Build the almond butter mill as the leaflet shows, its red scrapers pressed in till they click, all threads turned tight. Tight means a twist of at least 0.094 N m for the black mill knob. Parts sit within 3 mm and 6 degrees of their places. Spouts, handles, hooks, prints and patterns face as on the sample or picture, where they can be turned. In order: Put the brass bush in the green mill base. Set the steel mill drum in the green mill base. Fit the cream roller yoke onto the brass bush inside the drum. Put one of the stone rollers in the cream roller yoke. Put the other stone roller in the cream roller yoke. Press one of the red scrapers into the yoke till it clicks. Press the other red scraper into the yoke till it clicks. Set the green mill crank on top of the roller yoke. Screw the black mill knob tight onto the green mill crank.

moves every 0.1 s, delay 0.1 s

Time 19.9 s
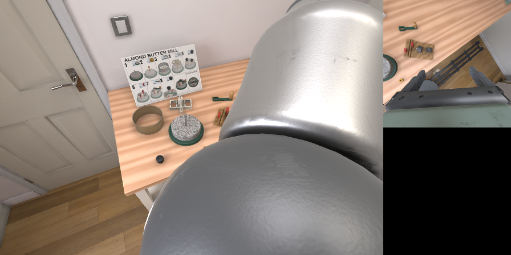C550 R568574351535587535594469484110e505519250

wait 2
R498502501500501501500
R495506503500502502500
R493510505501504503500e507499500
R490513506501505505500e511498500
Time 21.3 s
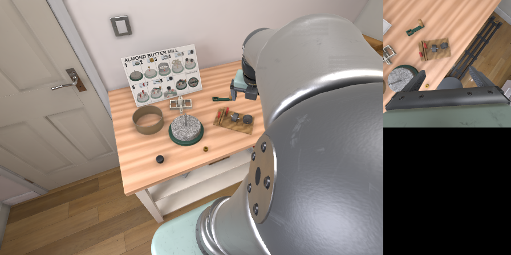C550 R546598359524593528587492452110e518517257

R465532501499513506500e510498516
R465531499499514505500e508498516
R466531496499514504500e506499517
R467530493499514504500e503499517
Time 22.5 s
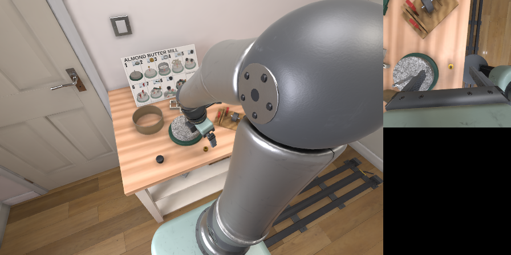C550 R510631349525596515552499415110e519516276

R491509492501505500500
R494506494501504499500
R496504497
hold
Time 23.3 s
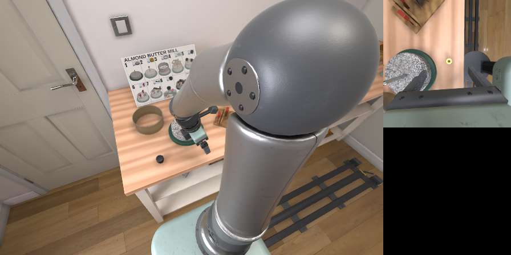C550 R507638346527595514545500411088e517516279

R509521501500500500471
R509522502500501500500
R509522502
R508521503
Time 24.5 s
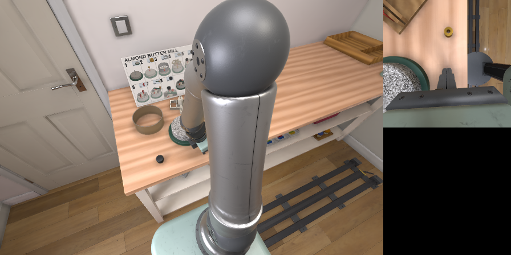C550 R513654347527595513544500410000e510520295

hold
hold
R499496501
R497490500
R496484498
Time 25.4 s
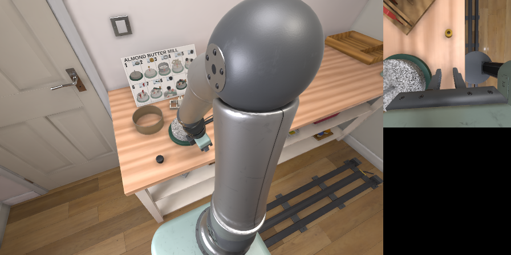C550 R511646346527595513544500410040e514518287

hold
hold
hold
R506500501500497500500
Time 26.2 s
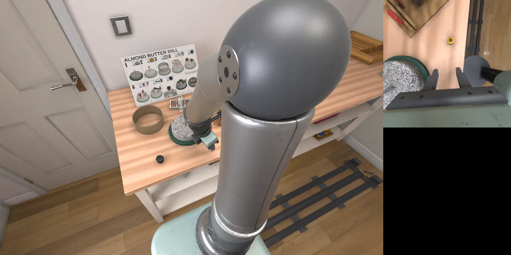C550 R517644348524596516556500417044e516517284

R528493507499484501500
R526493507499484501500
R524493508499484501500
R520498508499484501500
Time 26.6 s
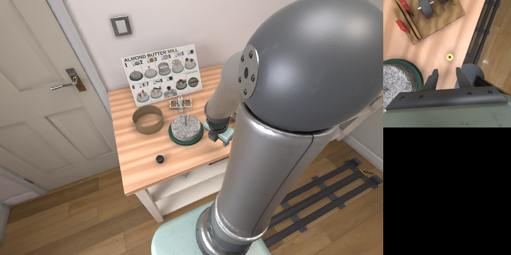C550 R529642351518596520574500432044e520517280

R516504508499485500500
R510508506499488500500
R505508503500492500500
R502505501500496500500
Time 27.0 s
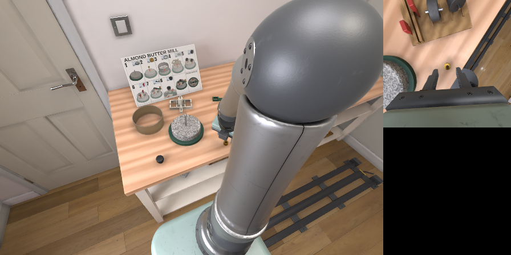C550 R535643354513597522586500448044e521517283

hold
hold
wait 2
R501509502
R502518504
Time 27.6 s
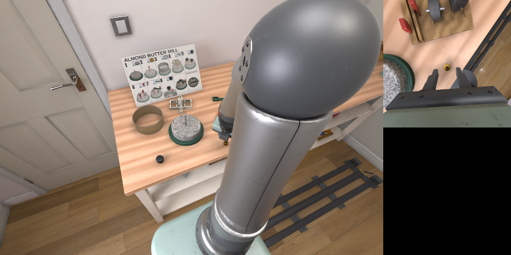C550 R535644354513597522587500450044e521517284

R502519504
R502514503
R501509502
R501506502
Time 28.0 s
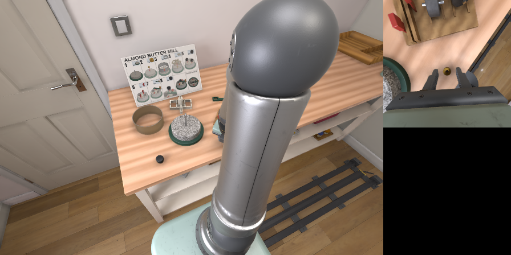C550 R536652355513597522587500450044e520519295

hold
hold
R499500500500500500460
R500500500500500500460
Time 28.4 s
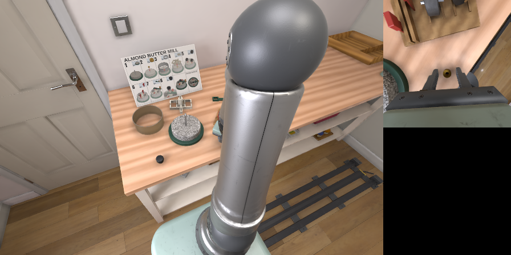C550 R536653356513597522587500450041e519520296

R500500500500500500474
hold
hold
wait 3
R500489500
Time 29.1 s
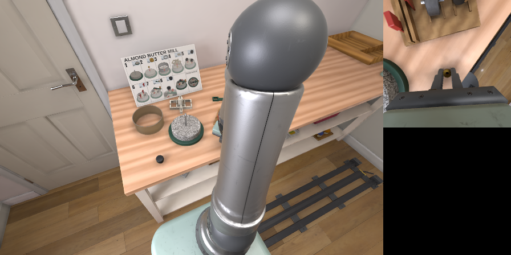C550 R536653356513597522587500450018e520520296

R499478500500499500500
R491468503500493500500
R480462509500488500500
R470463512500486500500
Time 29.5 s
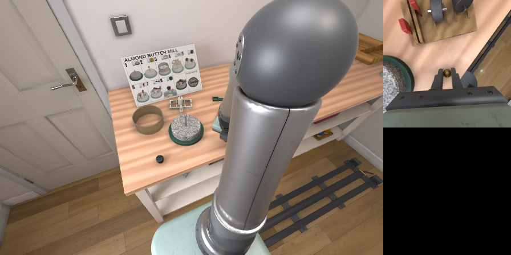C550 R533642357511597523590500457018e521517282

R464468514500485500500
R460473516500485500500
R458475517500485500500
R456478518500486500500
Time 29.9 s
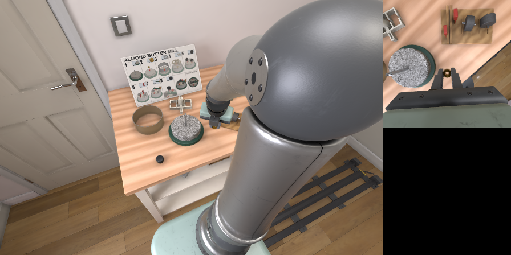C550 R520630362507597524597500475018e521516278

R456480518500486501500
R457483518500485501500
R459487516500485500500
R470497512500488500500
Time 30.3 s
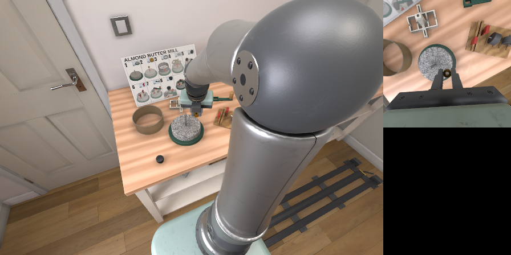C550 R500620370501597525600500497018e518517281

R483504507500492501500
R493504503500496501500
hold
hold
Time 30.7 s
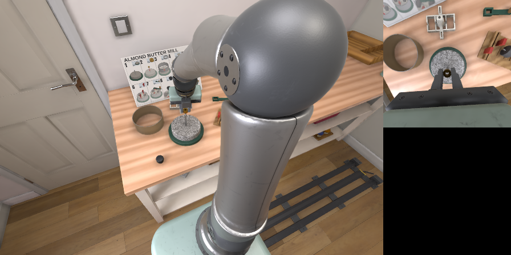C550 R491620374497597525599500511018e516517285

hold
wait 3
R501504500
R501507500
R500509500
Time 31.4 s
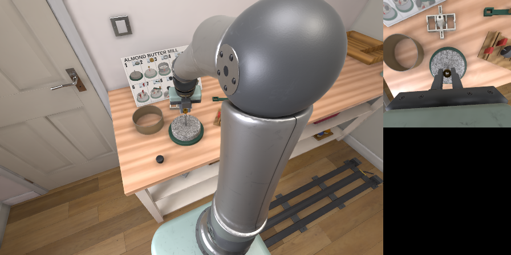C550 R491621374497597525599500511018e516517285

R500509500
R500509500
R500509500
hold
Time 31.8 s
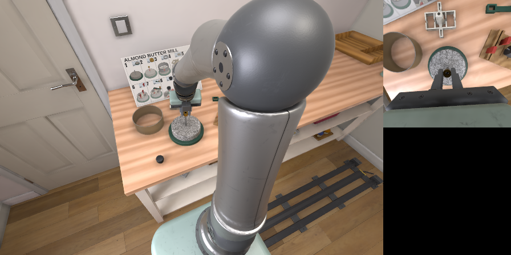C550 R491625374497597525599500511018e515518287

R500502500
hold
hold
R500510500
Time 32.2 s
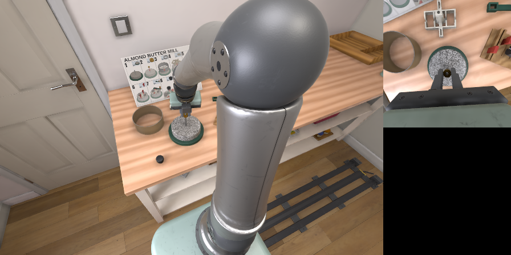C550 R491627374497597525599500511018e515518288

R500521500
R500527500
R500528500
R500523500
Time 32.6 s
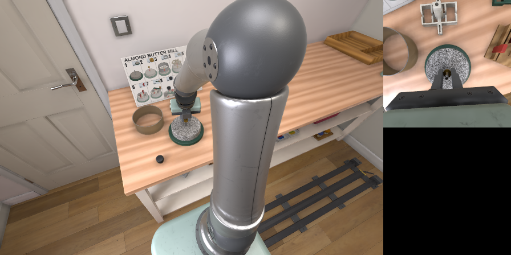C550 R491636374497597525599500510018e513519293

R500515500
R500507500
hold
hold
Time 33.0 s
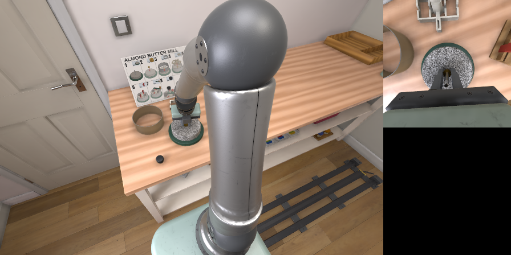C550 R491642374497597525599500511018e511521298

R500500500500500500520
hold
hold
hold
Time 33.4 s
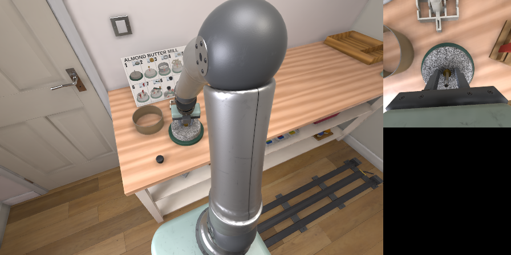C550 R491642374497597525599500511038e511521298

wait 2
R501491497
R501480495
R500468492
R500459490501500500500
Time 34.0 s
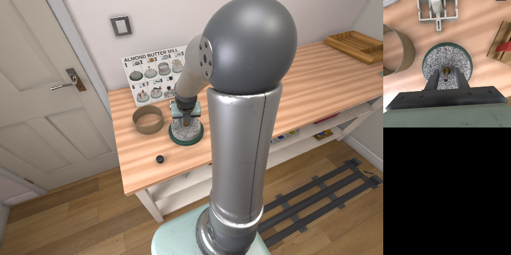C550 R492637373497597525599500510038e513519294

R499453489
R497452490501500500492
R493453492502500500500
R487457494502500500500
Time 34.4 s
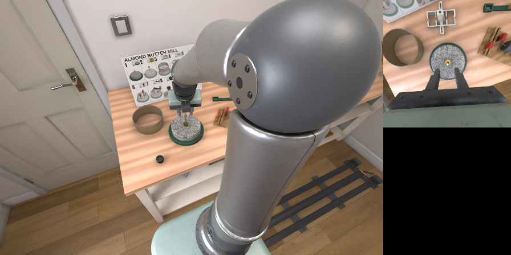C550 R491617368497596527599500511030e518516278

R475473503502500500500
R466493512502500500500
R464513518502501500500
R467527520
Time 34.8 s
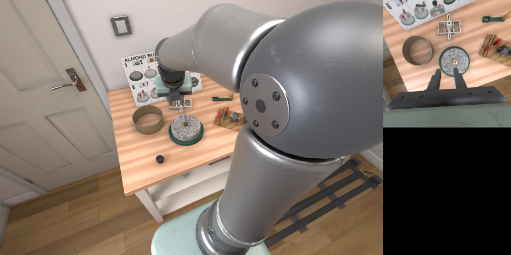C550 R481605369497595530599500510030e518516275

R470534521502500501500
R475537520
R480539518
R486539518502500500500
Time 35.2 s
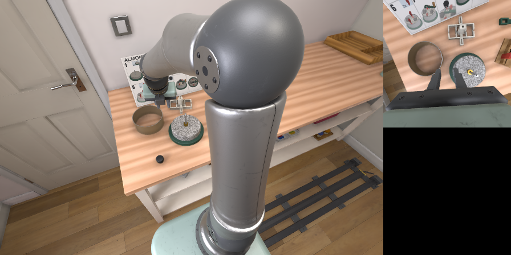C550 R468619378497595532600500510030e509519291

R492531513
R496521508
R500510504
R501503502
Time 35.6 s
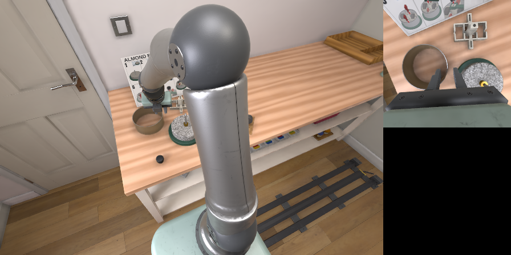C550 R463634384497594533600500510030e502524303

R501500500
R500500500
hold
hold
R500506502
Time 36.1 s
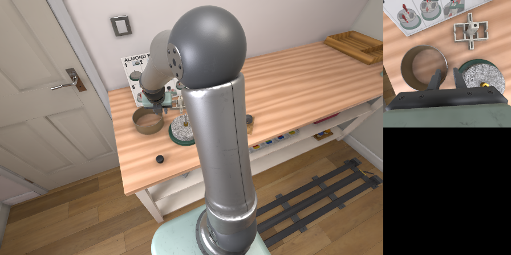C550 R463634384497594534600500510030e502524303

R499513504
R499518506
R499520507
R499518507
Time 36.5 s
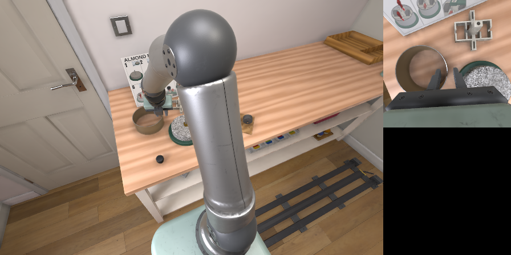C550 R463641387497594533600500510030e499527308

R499514505
R500507502
R500502501
hold
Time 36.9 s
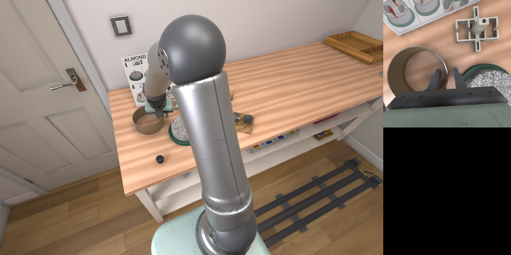C550 R463645388497594533600500510030e498528310

R500500500500500500469
hold
hold
hold
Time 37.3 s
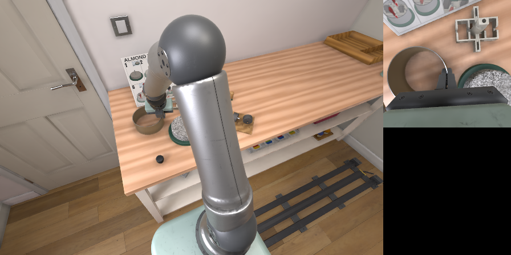C550 R463645388497594534600500510001e498528310

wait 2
R500489500
R500477500
R501464500
R504455499500500501500
R509450497
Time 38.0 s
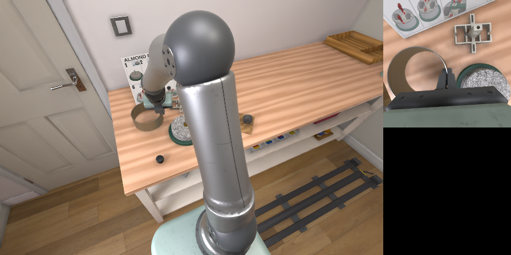C550 R464633388497594533599499510001e503524303

R514451496
R523457494500499500500
R531463492
R540474490
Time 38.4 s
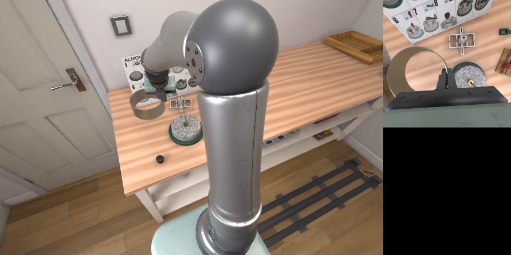C550 R472613386497594534599499511001e512519291

R545486488
R548497487
R548506488
R544517489
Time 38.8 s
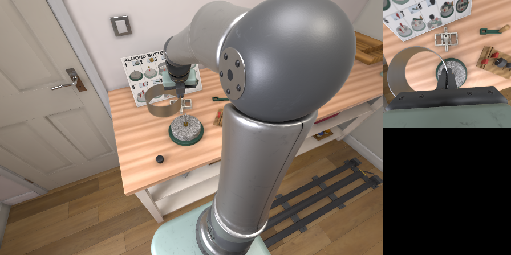C550 R489608381497594534599499511001e517517282

R538527490
R528537492500499501500
R517541495
R509534498499500500500
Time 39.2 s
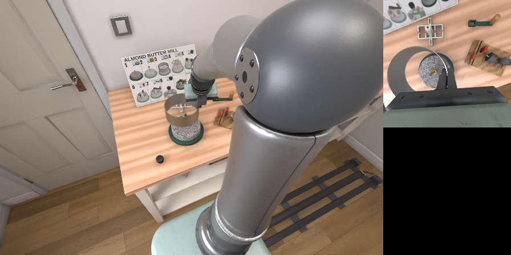C550 R506619377496594534599500512001e519517281

R503524499
R500512499
hold
hold
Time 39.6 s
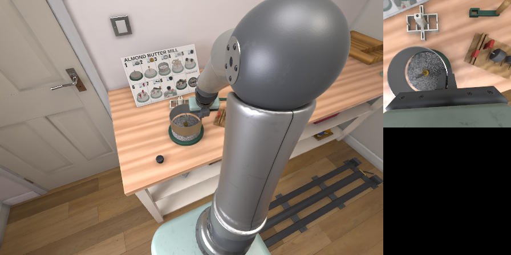C550 R508631376497594533599499512001e518518287

hold
hold
R500502500
R500506500
R500508500
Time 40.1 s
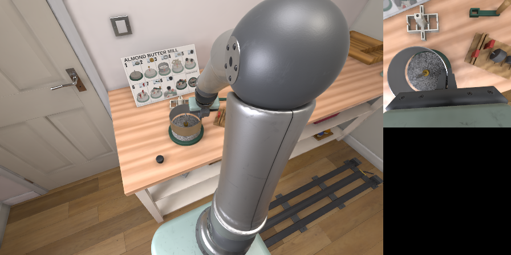C550 R508631376496594533599500512001e518518288

R499508500
R499511499500500501500
R500514499
R500513500
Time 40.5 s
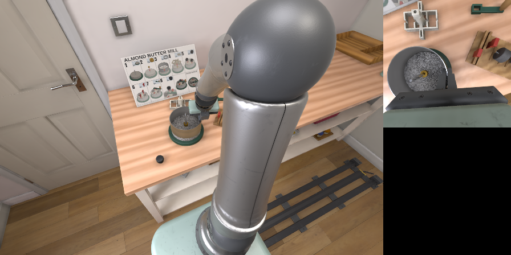C550 R508636376496594533599500512001e518518291

R500511500
hold
R500501500
R500500500
